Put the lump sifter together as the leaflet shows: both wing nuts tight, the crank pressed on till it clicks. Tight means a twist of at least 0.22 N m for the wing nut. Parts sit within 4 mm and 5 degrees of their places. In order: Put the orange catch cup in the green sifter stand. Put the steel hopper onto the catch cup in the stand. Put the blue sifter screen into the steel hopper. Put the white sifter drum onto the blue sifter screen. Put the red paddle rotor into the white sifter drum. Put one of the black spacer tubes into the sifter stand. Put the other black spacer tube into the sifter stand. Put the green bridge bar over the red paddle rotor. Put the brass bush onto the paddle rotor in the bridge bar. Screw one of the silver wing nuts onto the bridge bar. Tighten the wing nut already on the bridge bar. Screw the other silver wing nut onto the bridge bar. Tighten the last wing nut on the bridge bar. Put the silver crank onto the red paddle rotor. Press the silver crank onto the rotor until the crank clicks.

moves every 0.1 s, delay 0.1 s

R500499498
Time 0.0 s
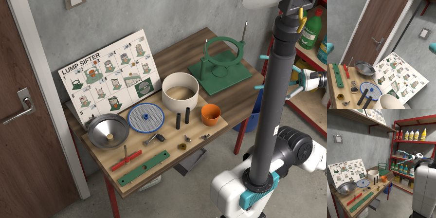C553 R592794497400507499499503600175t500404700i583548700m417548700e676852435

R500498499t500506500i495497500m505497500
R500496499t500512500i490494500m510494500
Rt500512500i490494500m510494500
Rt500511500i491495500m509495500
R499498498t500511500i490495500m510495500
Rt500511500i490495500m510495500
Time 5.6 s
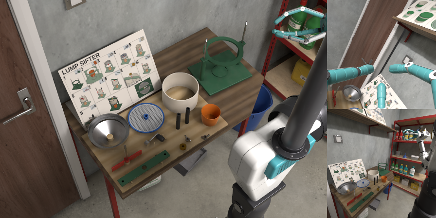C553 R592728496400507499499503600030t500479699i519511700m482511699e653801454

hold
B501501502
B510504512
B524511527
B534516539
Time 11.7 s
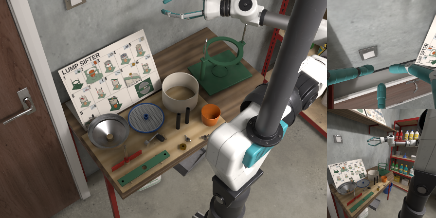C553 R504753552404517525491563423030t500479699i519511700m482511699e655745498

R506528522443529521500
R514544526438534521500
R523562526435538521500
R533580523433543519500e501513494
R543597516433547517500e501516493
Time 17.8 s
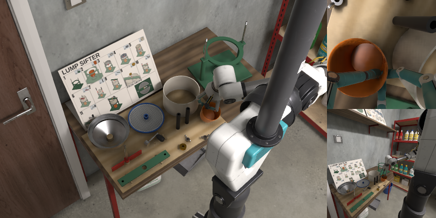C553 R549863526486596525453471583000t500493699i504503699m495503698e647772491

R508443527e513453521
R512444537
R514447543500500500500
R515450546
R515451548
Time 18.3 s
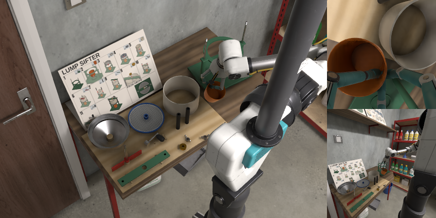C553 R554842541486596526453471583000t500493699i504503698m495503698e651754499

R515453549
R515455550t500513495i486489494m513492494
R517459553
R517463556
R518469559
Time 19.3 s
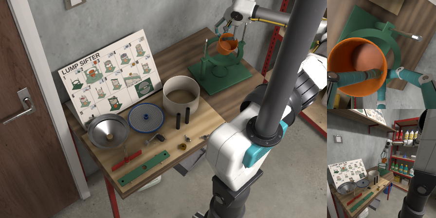C553 R568820586485596525453471584000t500493699i504503699m495503698e647747505

R505528516
R503524506
R501515501
hold
hold
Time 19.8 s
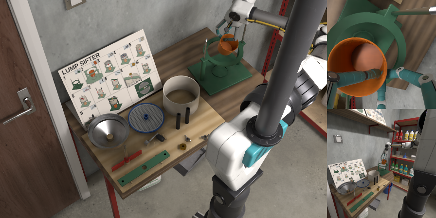C553 R570829590485596525453471583000t500493699i504503699m495503698e644752505

Rt499514494i486488492m512492494
hold
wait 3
R500498497
hold
Rt499514495i487489493m512492495
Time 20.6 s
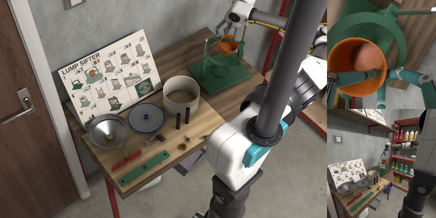C553 R570829590486596525453471583000t500493699i503503699m494503698e644752505

hold
hold
R499508500
R498520502t499514494i488488493
R498536502t499514494
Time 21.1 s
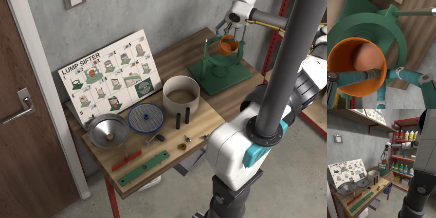C553 R570830590485596525453471583000t500493699i503503699m494503698e643753505

R499547501t499515494
R499555499t499515494m512493495
R500557498t499515494
R500553498t499515494
R500546498t499515494
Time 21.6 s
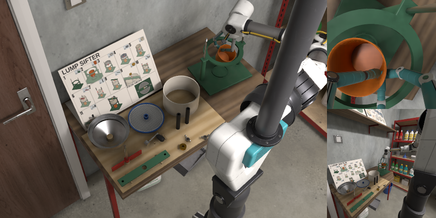C553 R569851591485596525453471583000t500493699i504503699m495503698e638764503

R500535498t499515494
R500528498t499515494
R499522501t499515494
R497518504t499515494
R495515507t499515494
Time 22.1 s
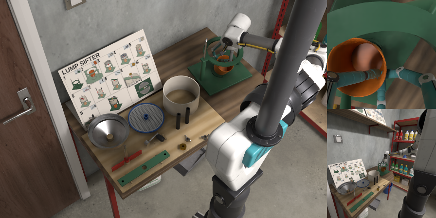C553 R569864591486596525453471583000t500493699i504503699m495503698e635770502

R495513507t499515494
R496513506t499514494m512492495
R497512505t499514494
R498508503t499514495
R499503501501500500500
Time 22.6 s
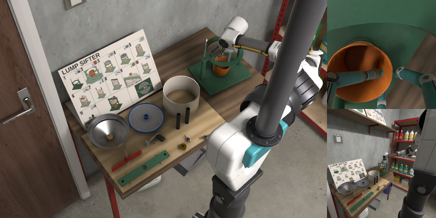C553 R568871594486596525453471583000t500493698i504503699m495504698e628774503

hold
hold
hold
R500499499500500500500t499507498i494493497m506495498
Rt500501500i500500501m500500501
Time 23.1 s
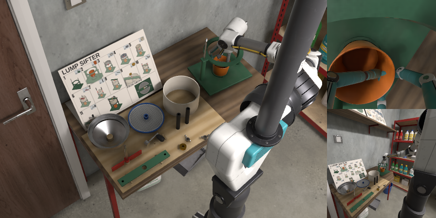C553 R567872595486596526453471583000t500493698i504504699m495504699e628775503

Rt500499500i501500500m499500500
Rt500498499i501500499m499501499
Rt500498500i502500499m498501499
Rt500498500i503501500m497501500
Rt500492501i510504500m493503500
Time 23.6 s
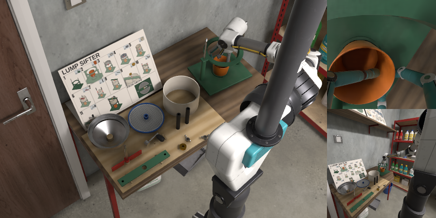C553 R567872595486596525453471583004t500490698i506505699m493505699e628775503

Rt500492501
Rt500495500i506502500m495502500
Rt500499501m498501501
R500496498502500501500
R500494498504500502500
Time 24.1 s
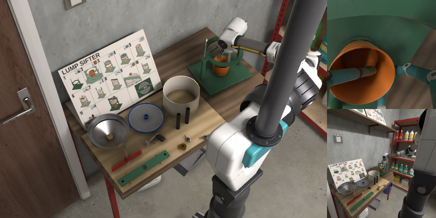C553 R567872595485596526453471583022t500482699i515509699m485509699e628775503

R500492498506500503500
R500491497508500504500
R499491497509500505500
R500491497509500505500e519494492
R500492497509500506500
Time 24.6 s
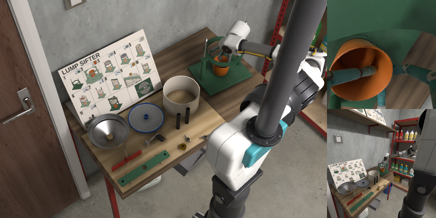C553 R567869595480591535455460580022t500483700i515508699m485509700e635773499

R500492497509500505500
R500492497509500505500
R500490497508500505500
R501485497506499504500
R501479496501499501500
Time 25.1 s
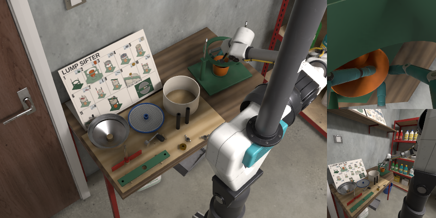C553 R567866595475586545458449575022t500483700i515508699m485509700e640772496

R502471494496500498500
R502463492492500495500
R503454492491500495500
R504445492491500495500
R503445492492500496500
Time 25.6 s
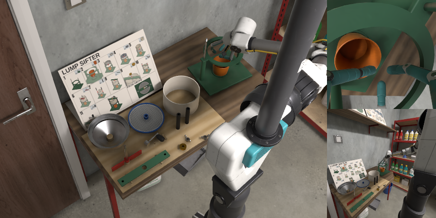C553 R568853593478589539456455578022t500483700i515508699m485509700e644764499

R503452493494500496500
R501466494495499497500
R501481496
hold
hold
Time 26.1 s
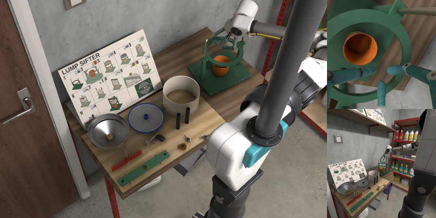C553 R569838591481593533454462580022t500483700i515508699m485509700e646755502

hold
R500485499t500498500i502501501m498501500
R500471499t500492500i507504501m493504500
R500452499t500487500i511507500m488507500
R500440498t500484500i514508500m485508500
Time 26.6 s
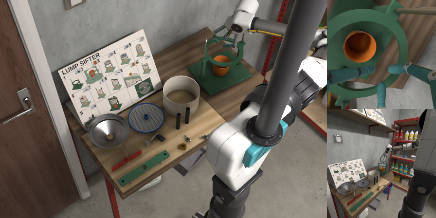C553 R569833591482593532454463581032t500477700i519511700m481511700e647753502

R499430498t500483500i515509500m485509500
R497427496500500500500t500483500i515509500m485509500
R490433489501499499500t500483500i516509500m485509500
R480444481503497498500t500483500i516509500m485509500
R466463468505495497500t500483500i515509500m485509500
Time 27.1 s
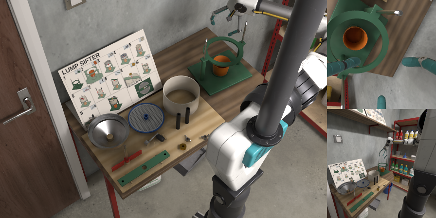C553 R567805589482592534453462580093t500447700i546526700m455526700e649741504

R454480460507493496500t500483499i515509499m485509499
R446493453509492496500t500484499i515509499m485509499
R443500450510491496500t500484500i515509500m485509500
R443503449510490498500t500483500i515509500m485508500
R443506449509489499500t500483500i515508500m485508500
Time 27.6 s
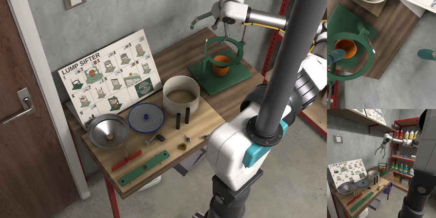C553 R546801572483589542442456569150t500418700i570541700m430541700e642751507

R444509450508488500500t500485500i513507500m487507500
R444512450507487501500e474532501
R445516451505486501500e472530501
R445518452503485501500
R446520453501485500500
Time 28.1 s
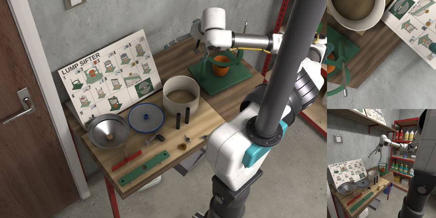C553 R523806553474585546432450553175t500403700i583548700m417548700e629765508

R446522453500485500500
R447523454500485500500
R447524454501485500500
R447525454501484500500
R447525454500485500500
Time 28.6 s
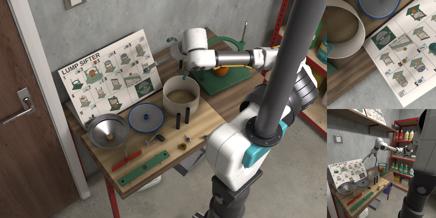C553 R501816535465585541422450537175t500403700i583548700m417548700e613778506

R447525455500485500500
R447524455499485499500
R446524455496485495500e451513495
R445524456493485491500e441507497
R444522457490486487500
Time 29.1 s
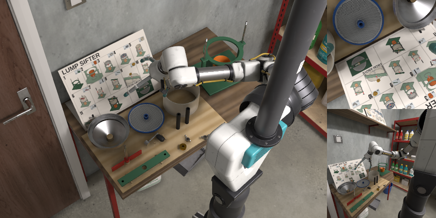C553 R478826517462588530413455522175t500403700i583548700m417548700e593786504

R445522458489487484500
R446521459488488482500
R447521459488488480500
R446522459489489480500
R447524459490489481500
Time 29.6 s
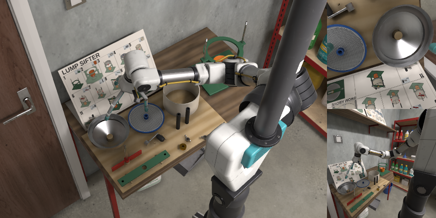C553 R459836501479597511403478512175t500403700i583548700m417548700e567785501

R455531465492490483500
R467537473494492487500
R482537484497494491500
R492530492
R498518497
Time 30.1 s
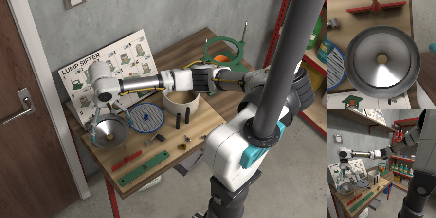C553 R445851489500600500400500501175t500403700i583548700m417548700e537779488

R501509499
hold
hold
hold
hold
R499507499
